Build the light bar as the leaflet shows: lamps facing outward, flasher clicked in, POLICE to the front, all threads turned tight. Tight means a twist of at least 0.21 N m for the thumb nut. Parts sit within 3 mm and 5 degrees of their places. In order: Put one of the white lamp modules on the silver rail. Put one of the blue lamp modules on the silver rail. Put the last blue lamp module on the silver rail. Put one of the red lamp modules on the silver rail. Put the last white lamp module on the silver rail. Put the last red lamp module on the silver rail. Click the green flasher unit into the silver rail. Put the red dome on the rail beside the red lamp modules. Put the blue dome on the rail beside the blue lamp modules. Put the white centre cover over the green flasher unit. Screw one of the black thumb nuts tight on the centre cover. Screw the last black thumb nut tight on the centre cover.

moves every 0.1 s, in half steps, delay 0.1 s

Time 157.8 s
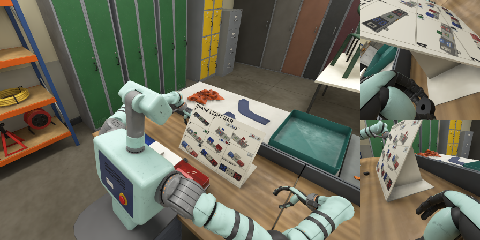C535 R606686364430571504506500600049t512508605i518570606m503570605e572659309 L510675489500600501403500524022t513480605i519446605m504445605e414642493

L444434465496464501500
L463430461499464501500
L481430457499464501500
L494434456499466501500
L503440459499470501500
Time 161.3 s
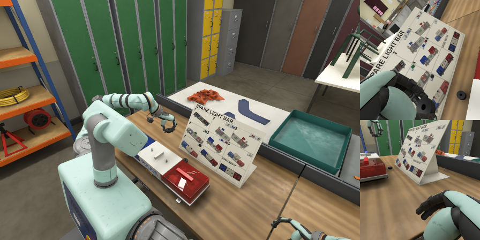C535 R591683330430571504506500600049t512508605i518570606m503570605e556657274 L486644437500600500404500472022t514480605i519446605m504446605e395616457

R496452498e498450507 L496452498e496452490
R496446498e500446508 L496448498e497452489
R497450500e498450510 L497452500e499454490
R499458501e498456513 L497460500e497460491
R497462500e497458511 L497462500e497462491
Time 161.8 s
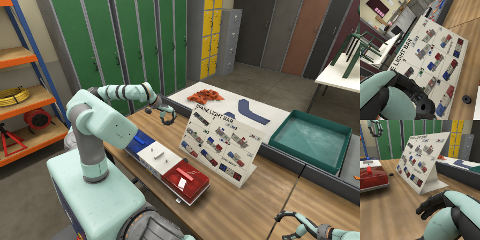C535 R590671330430571505506499600049t512508605i518570606m503570605e555643275 L485631437500600501404500472022t513480605i519446605m504446605e394603454

R497458500e497456511 L499460501e497460491
R497456500e498454513 L497458500e499458493
R497458500e498456513 L497458500e499460493
R497462500e498458513 L497462500e499462493
R497460500e497458511 L497462500e499462493
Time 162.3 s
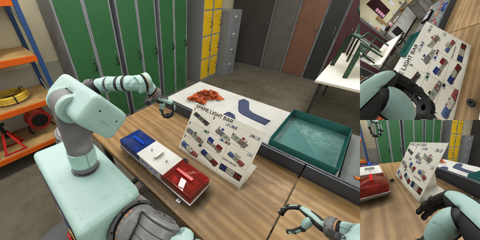C535 R590661330430571505506499600049t512508605i518570606m503570605e554631277 L485621437500600501404501472022t513480605i519446605m504446605e393591452

R497460500e497458511 L497462500e500462494
R497460500e498458513 L497462500e500462494
R497460500e498458513 L499460501e500460494
R496462501e498458513 L499462501e502462496
R496466501e498458516 L497468500e502464496
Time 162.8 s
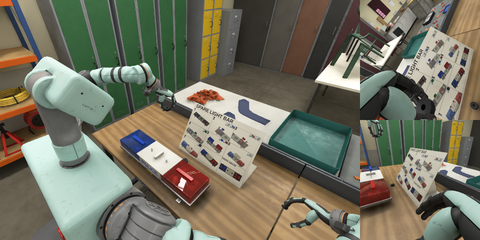C535 R591651330430571504506499600049t512508605i518570606m503570605e554619280 L486611437500600501404500472022t513480605i519446605m504446605e393580450

R497476500e498466518 L497476500e500470497
R497488500 Le499484499
R497496500499500501500 L499498501
L499498501499500501500
hold
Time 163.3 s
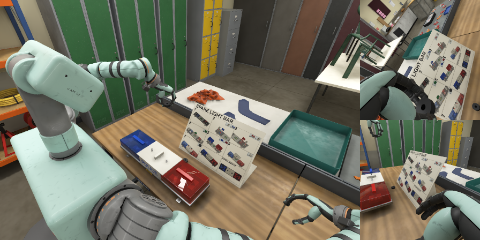C535 R591647330429571504506500600049t512508605i518570606m503570605e553614282 L486608437500600500404500471022t513480605i519446605m504446605e392576450

hold
L487512495501492499500t502486497m500503500
L479530495501484499500
L472550494500476500500
L465566492500470500500
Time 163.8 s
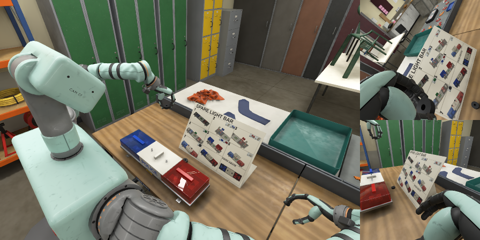C535 R591647330429571504506500600049t512508605i518570606m503570605e553614282 L483615436500600501408500461022t513480605i519446605m504445606e390578450

L462574492500468500500
L462578492500466500500
L462578489499464499500
L462578489500464500500
L461578490500464500500
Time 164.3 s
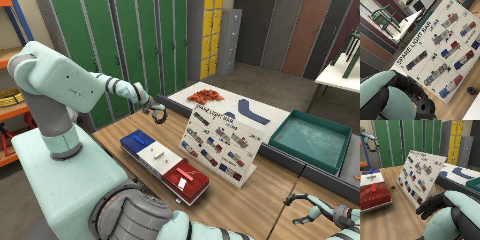C535 R591647330429571504506500600049t512508605i518570606m503570605e553614282 L474635434500600500423500436022t513480605i519446605m504445606e388585451

L461578490500464500500
L462578492500464500500
L465578492500466500500
L468570492500470500500
L473560492500476500500
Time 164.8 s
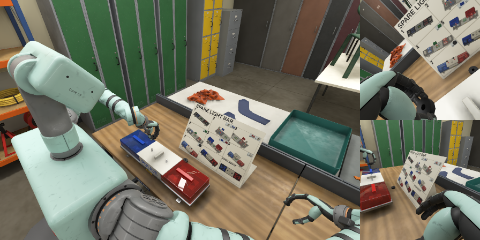C535 R591647330429571504506500600049t512508605i518570606m503570605e553614282 L464659432500600500451500413022t513480605i519446605m504445606e390598451

L482546495500486500500
L490530498500492500500
L494514500
L496502498
hold
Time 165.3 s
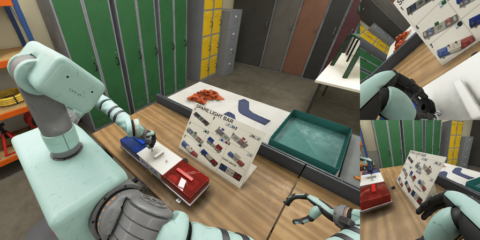C535 R591647330429571504506500600049t512508605i518570606m503570605e553614282 L461667431500600500457500410022t513480605i519446605m504445606e390604450

hold
hold
L500500500501500504500
L503506500501500507500
L503508500500500506500i498509497m500504498
L499506501
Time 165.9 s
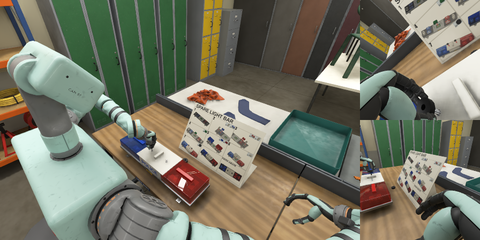C535 R591647330429571504506500600049t512508605i518570606m503570605e553614282 L462668431497600501457499410022t513480605i519446605m504445606e393605450

L497506500
L496508498
L496508498500500497500
L496506498500500492500
L494508500
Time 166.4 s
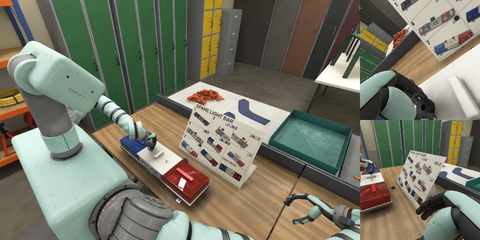C535 R591647330429571504506500600049t512508605i518570606m503570605e553614282 L462671431498600501457500410022t514480605i517445605m503446605e392607449

L494508500500500497500
L496506498
L496504498
L496502498500516500500
L494500497500542500500t499488497i500511497
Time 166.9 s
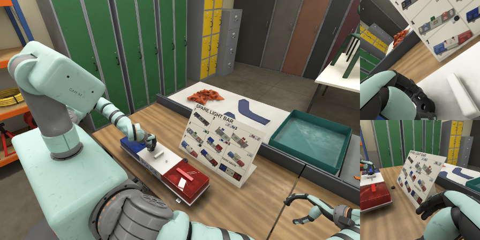C535 R591647330429571504506500600049t512508605i518570606m503570605e553614282 L462673431500600501453501412022t515479605i517445605m503445605e390608449

L493500498500556500500
L494500500499560499500e458464499
L496500498499562499500
L496498498500562500500
L494498500500546500500
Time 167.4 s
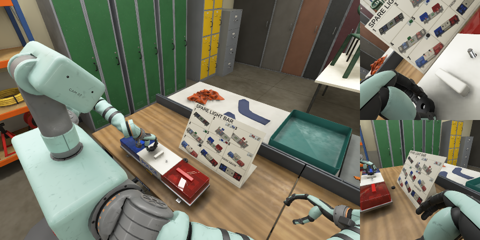C535 R591647330429571504506500600049t512508605i518570606m503570605e553614282 L462673431500600501413501450022t514479605i518444606m503445605e379599449

L494498500500522500500
hold
hold
L496500501t499492498i500508498m500503499
L496500504497498500500t500498500i500502500m500501500
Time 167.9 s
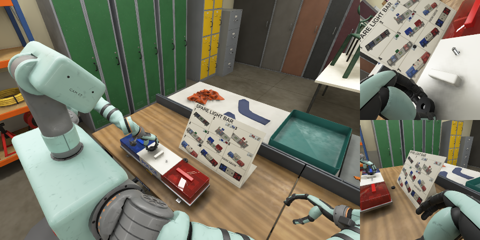C535 R591647330429571504506500600049t512508605i518570606m503570605e553614282 L462673431500600501409501458022t514479605i518444606m503445605e378597449

L501500518t500501500i500499500m500499500
L510500534t500501500i500499500m500498500
L522500537t498500500i500498500m500497500
L533500529t499497499i500497500m500497500
L541500511t500498499i500492500m500493500
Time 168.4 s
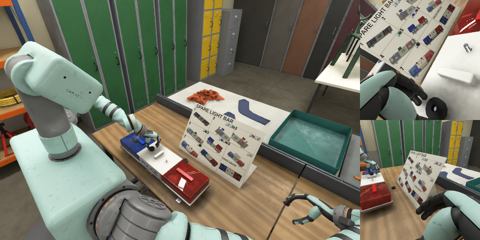C535 R590647330429571504506500600049t512508605i518570606m503570605e553614282 L465673438500600499409500458034t511489605i518442606m503442605e381597449

L541498491t503503499i499488499m500489500e539508507
L529496473t505507500i499487500m500487500e532508505
L512496461t507509500m500491500
L490496460t510512501i500496500
L473498468t511516501
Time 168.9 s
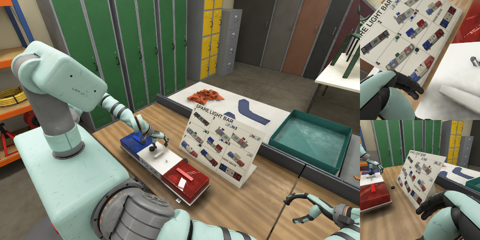C535 R591648330429570504506500600049t512508605i518570606m503570605e553615281 L472673432500600500409500458043t515483604i518428606m503428605e387598450

L459502486t507520500
R490492501 L460500507t501517499
L472500523t497504499
L489500529t495495500
L506498530t495492501
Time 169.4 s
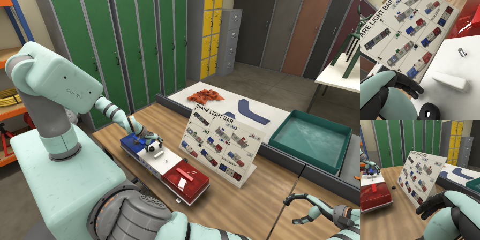C535 R590647330430571504506500600049t512508605i518570606m503570605e553614282 L464674435500600499409500458059t516499604i518428606m503428605e381597449

L518496525
L527496511
L531498498t500493500
L527498482t503491500
L519496468t507491501
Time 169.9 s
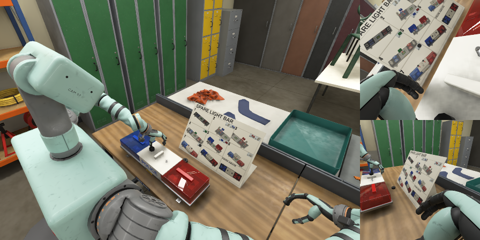C535 R590647330429571504506500600049t512508605i518570606m503570605e553615282 L471674437500600500409500458051t503492603i518428606m503428605e386598450

L504496460t512494501
L486498459t514500501e500504500
L470500471t514508501
L459502489t509514501
L463502510t502516501
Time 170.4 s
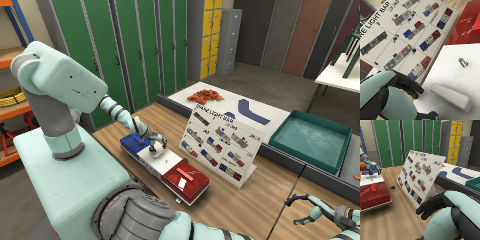C535 R591647329429571504506500600049t512508605i518570606m503570605e553615281 L467674431500600500409500458047t521488604i518428606m503428605e384598450

L472500526t498513500
L492500532t496509500
L508500531t495504500
L521498522t494500500
L531496509t493496500
